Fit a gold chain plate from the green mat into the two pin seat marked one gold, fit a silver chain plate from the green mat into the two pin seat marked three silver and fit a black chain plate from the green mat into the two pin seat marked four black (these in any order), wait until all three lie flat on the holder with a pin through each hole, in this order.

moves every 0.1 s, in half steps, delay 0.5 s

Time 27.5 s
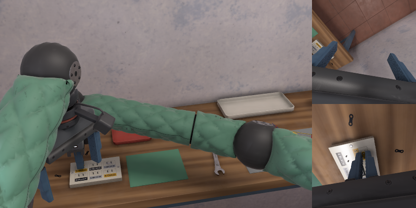C532 R435684462500600500483500599008e557639426 L456617377500600500442500418110e440614264

R502500496500500500512
hold
hold
hold
R502496499
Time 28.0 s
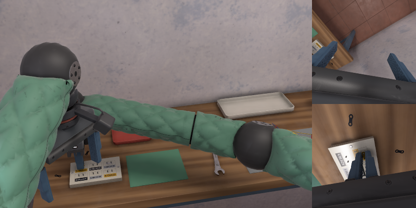C532 R434685462500600500483500599008e557639426 L456617377500600500442500418110e440614264

hold
hold
hold
R502486496
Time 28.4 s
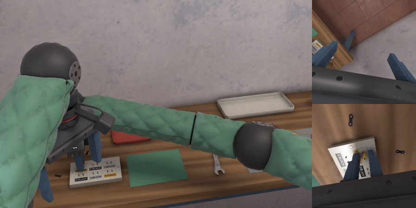C532 R434685462500600500483500599020e557640426 L456617377500600500442500418110e440614264

R499474496500502500500
R485464494500514500500
R468464487500524500500
R449476478500530500500
R443496473502530499500
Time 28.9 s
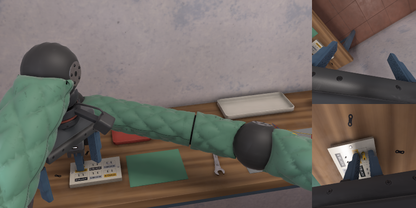C532 R434685462500600500483500599020e557639426 L456617377500600500442500418110e440614264

R448512474502530499500
R462522479501530502500
R482524486501526502500
R497520492501520502500
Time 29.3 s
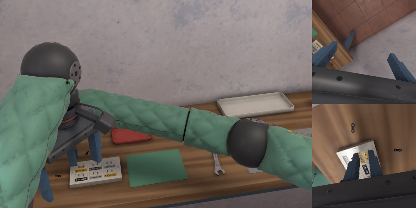C532 R428679460500600499498501600020e549634420 L456617377500600500442500418110e440614264

R504510495 L504496499
R506502495500502500500
R506496495
hold
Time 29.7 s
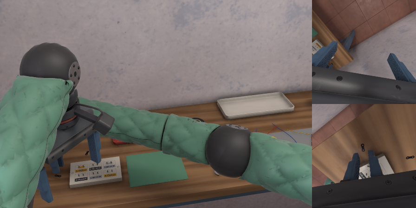C532 R418684456500600500522500598020e537630409 L456617377500600500442500418110e440614264

L502498499
R508504497501502502500
R505514496
R505514496
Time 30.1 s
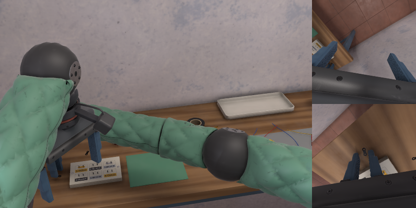C532 R418685456500600500524500597020e536630408 L456617377500600500442500418110e440614264

R505506494 L502496499
R507502492
R510500493
hold
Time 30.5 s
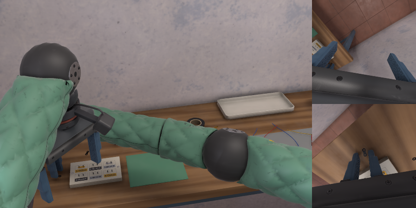C532 R417688456500600500525500597020e536631408 L456617377500600500442500418110e440614264

R508498494
hold
hold
R506498495500500500493
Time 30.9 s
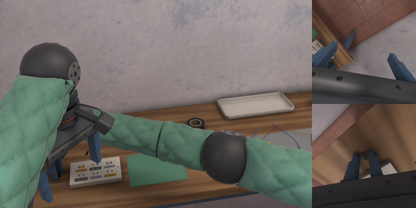C532 R417689456500600500525500597020e536632407 L456617377500600500442500418110e440614264

hold
hold
hold
R509498496500500500496
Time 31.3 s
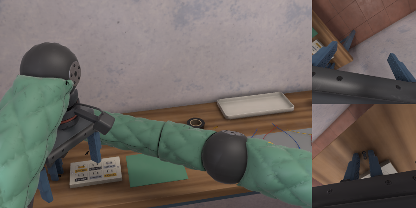C532 R417689456500600500525500597020e536632407 L456617377500600500442500418110e440614264

hold
R508498494501500502497
hold
hold
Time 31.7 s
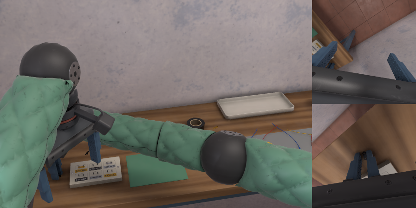C532 R417689456500600500525500597013e535631406 L456617377500600500442500418110e440614264

hold
R508498494500500500504
hold
hold
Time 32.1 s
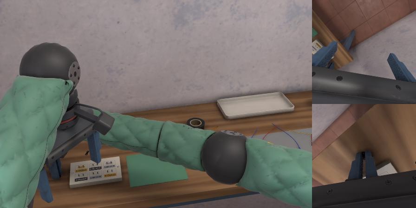C532 R417689456500600500525500597007e536632407 L456617377500600500442500418110e440614264

hold
R508496494
hold
R508496494501500502503
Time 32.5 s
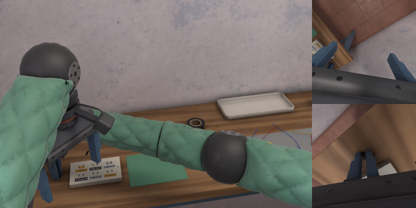C532 R417689456500600500525500597011e536632407 L456617377500600500442500418110e440614264

R508496494501500502503
R509496496500500500503
R509496496500500500497
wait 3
R506496495498500501497
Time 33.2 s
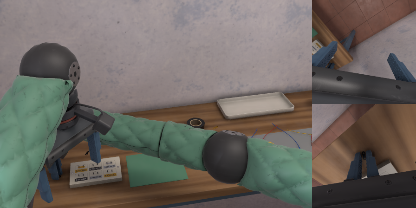C532 R417689456499600501525499597014e536632408 L456617377500600500442500418110e440614264

hold
hold
hold
R506496495500500500504
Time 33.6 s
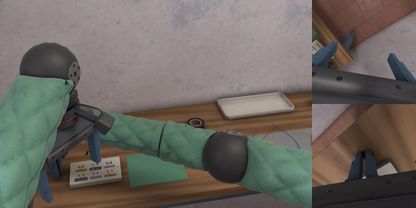C532 R418689456500600501525499597008e537632408 L456617377500600500442500418110e440614264

hold
R506494495500500500509
hold
R508490494
hold
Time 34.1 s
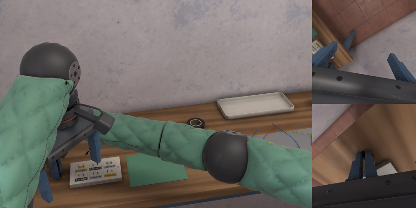C532 R417689456499600500525500597007e536632408 L456617377500600500442500418110e440614264

hold
hold
hold
hold
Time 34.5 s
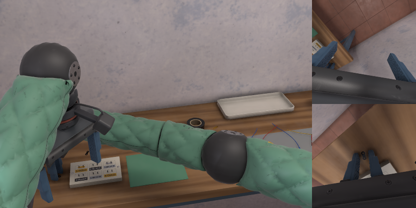C532 R417689456500600500525500597020e536632408 L456617377500600500442500418110e440614264

R509496496
hold
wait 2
R506496495
R505496494
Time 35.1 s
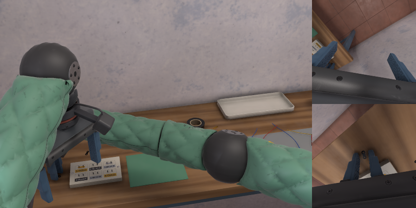C532 R418688456500600500525500597020e537632408 L456617377500600500442500418110e440614264

R505498494
R506500495
hold
R508496494
R508496494500500500492
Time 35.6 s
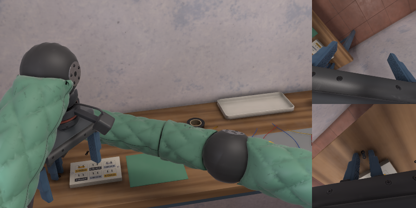C532 R417688456500600500525500597020e536632408 L456617377500600500442500418110e440614264

hold
hold
hold
R508496494501500502496
hold
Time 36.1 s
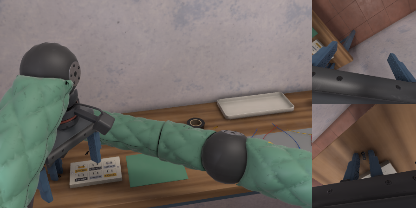C532 R417689456500600500525500597020e536631407 L456617377500600500442500418110e440614264

hold
hold
hold
hold
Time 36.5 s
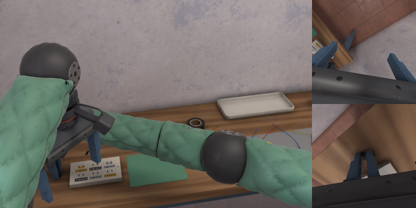C532 R417689456500600500525500597007e536632407 L456617377500600500442500418110e440614264

R509488496
R509478496500498500500
R516460495498488501500
R528448491498476501500
R551456492500470500500
R566472485500470500500
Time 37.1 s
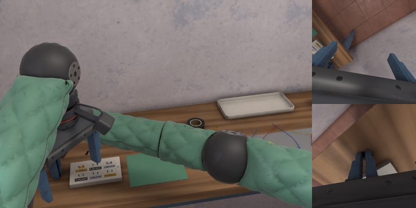C532 R417688456500600501525499597008e537632408 L456617377500600500442500418110e440614264

R571490485497468500500
R561504485497470500500
R540516487499474498500
R523518490499480498500 L500498497
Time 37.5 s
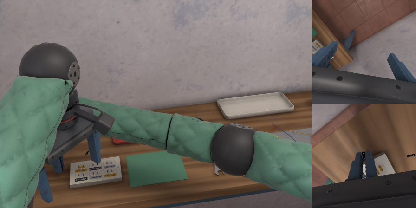C532 R423680455499600501510499599008e546633417 L456617377500600500442500418110e440614264

R510510493499488498500
hold
hold
R502496499
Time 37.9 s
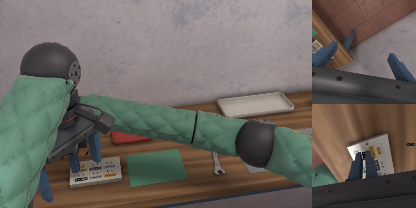C532 R436681452499600501487499599008e560640428 L456617377500600500442500418110e440614264

hold
R502498499 L502498499
R500500497
R502502499
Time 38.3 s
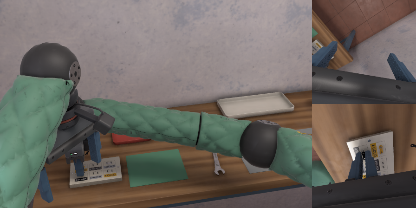C532 R436682452500600500483500599008e561641429 L456617377500600500442500418110e440614264

hold
R502500499
R500502497 L502496496
R500502497
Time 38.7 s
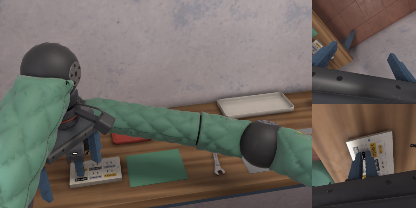C532 R436683452500600500483500599008e561641429 L456618377500600500442500418110e440614264

R500502497
hold
hold
hold
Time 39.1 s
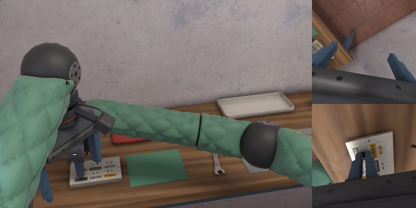C532 R436684453500600500483500599008e561641429 L456617377500600500442500418110e440614264

R503496498
R503492498
hold
R500492497
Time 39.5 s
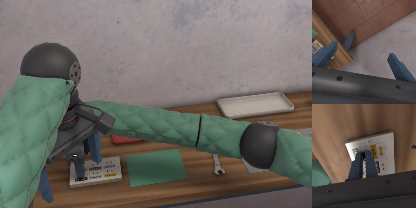C532 R436684453500600500483500599008e561641429 L456617377500600500442500418110e440614264

hold
R500496497
hold
hold
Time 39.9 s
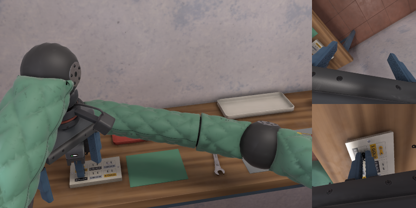C532 R436684453500600500483500599008e561641429 L456618377500600500442500418110e440614264

hold
R500496497
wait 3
R500496497
hold
R500500497
R502502496
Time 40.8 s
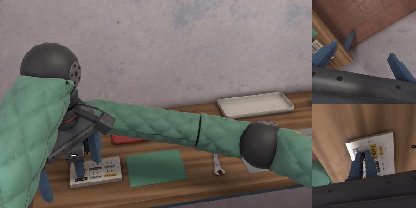C532 R436684452500600500483500599008e561641429 L456617377500600500442500418110e440614264

R502504496
hold
R500500497
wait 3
R502496499500500500512
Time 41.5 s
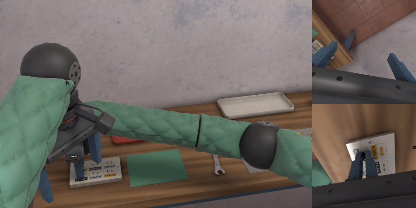C532 R436685452500600500483500599008e561642429 L456617377500600500442500418110e440614264

hold
hold
R502496496
hold
hold
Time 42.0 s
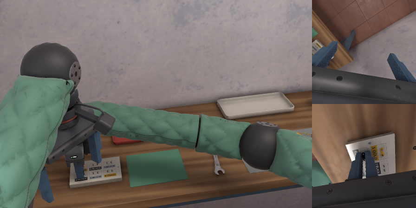C532 R436685452500600500483500599008e561642428 L456617377500600500442500418110e440614264

hold
R500484497
R500470497500500500540
R500452497
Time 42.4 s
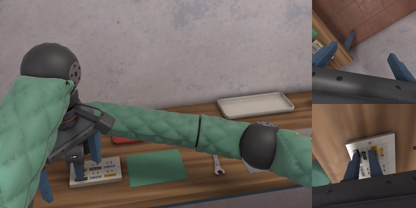C532 R436685452500600500483500599020e561642429 L456617377500600500442500418110e440614264

R503438498e475480486
R503424498
R502422496
R500430497
R500446497
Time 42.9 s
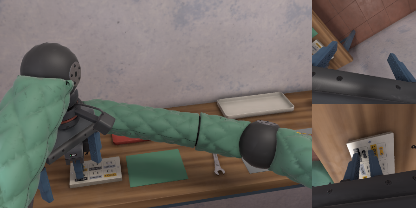C532 R436681452500600500483500599030e561639429 L456617377500600500442500418110e440614264

R500470497
R502488499
hold
hold
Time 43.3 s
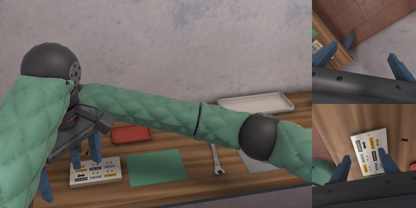C532 R436666452500600500483500599060e560633430 L456617377500600500442500418110e440614264

R502496496
hold
hold
hold
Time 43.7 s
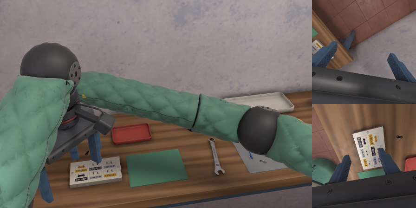C532 R436661452500600500483500599060e559631430 L456617377500600500442500418110e440614264

hold
hold
hold
hold
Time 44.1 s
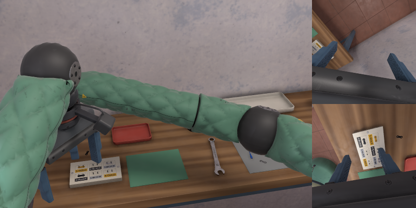C532 R436661452500600500483500599060e559631430 L456617377500600500442500418110e440614264

hold
hold
hold
hold
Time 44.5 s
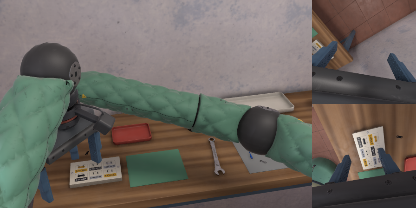C532 R436661452500600500483500599060e559631430 L456617377500600500442500418110e440614264

hold
hold
hold
hold
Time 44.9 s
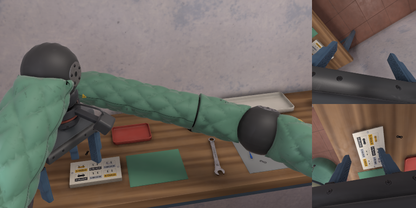C532 R436661452500600500483500599060e559631430 L456617377500600500442500418110e440614264

hold
hold
hold
hold
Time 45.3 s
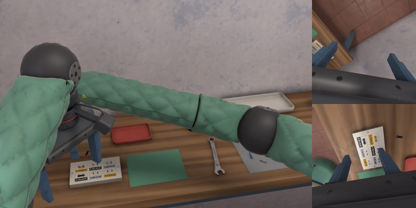C532 R436661452500600500483500599060e559631430 L456617377500600500442500418110e440614264

hold
hold
hold
hold
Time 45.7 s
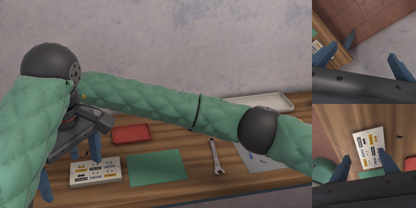C532 R436661452500600500483500599060e559631430 L456617377500600500442500418110e440614264

hold
hold
hold
hold
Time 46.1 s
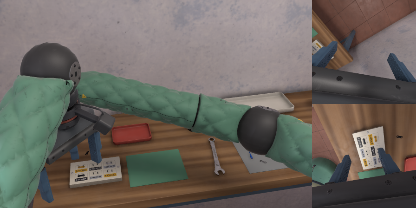C532 R436661452500600500483500599060e559631430 L456617377500600500442500418110e440614264

done
